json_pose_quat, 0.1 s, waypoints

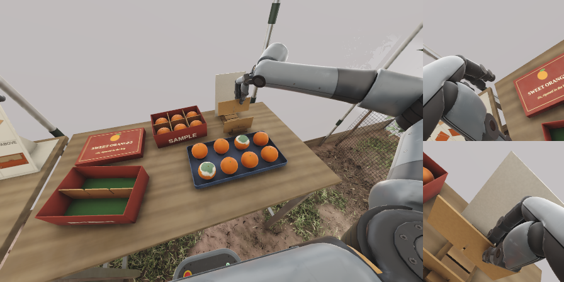R 663 -259 167, 1 0 -100, 97 22 1, 0, tips 17 39 124, 24 55 125, 6 53 125, -13 50 121. L 460 410 339, 1 0 -100, -98 -17 -1, 96, tips 17 13 122, 29 -106 123, 6 -107 125, -18 -107 121. Base. Head -12 47. Camera 128 -16 505, 67 -14 -73, -20 -98 0
{"right": {"position": [0.663, -0.259, 0.167], "rotation": [0.005, 0.624, 0.782, 0.004], "gripper": 0.000, "thumb": [0.017, 0.039, 0.124], "index": [0.024, 0.055, 0.125], "middle": [0.006, 0.053, 0.125], "ring": [-0.013, 0.050, 0.121]}, "left": {"position": [0.460, 0.410, 0.339], "rotation": [0.002, -0.766, 0.643, -0.004], "gripper": 0.096, "thumb": [0.017, 0.013, 0.122], "index": [0.029, -0.106, 0.123], "middle": [0.006, -0.107, 0.125], "ring": [-0.018, -0.107, 0.121]}, "base": [0.000, 0.000, 0.000], "head": [-0.202, 0.816]}

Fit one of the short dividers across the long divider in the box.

{"right": {"position": [0.635, -0.196, 0.177], "rotation": [0.003, 0.578, 0.816, 0.000], "thumb": [0.018, 0.047, 0.122], "index": [0.024, 0.050, 0.124], "middle": [0.006, 0.049, 0.124], "ring": [-0.012, 0.049, 0.121]}, "left": {"position": [0.459, 0.410, 0.339], "rotation": [0.001, -0.765, 0.643, -0.004]}}
